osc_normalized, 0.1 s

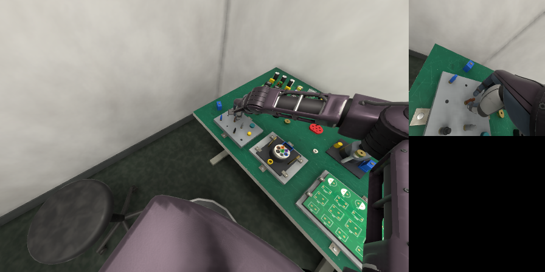R 518 116 804, 0 0 -100, 80 60 0, 8, tips 13 25 104, 13 54 106, 6 37 62, -9 34 56, -18 33 50. Base. Camera 112 34 1254, 47 28 -84, 51 -86 0

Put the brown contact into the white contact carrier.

[0.000, 0.000, 0.000, 0.000, 0.000, 0.000, 0.80, 0.000, 0.000, 0.000, 0.000, 0.000, 0.000, 0.000, 0.000, 0.000, 0.000, 0.000, 0.000, 0.000, 0.000, 0.000, 0.000, 0.000, 0.000]
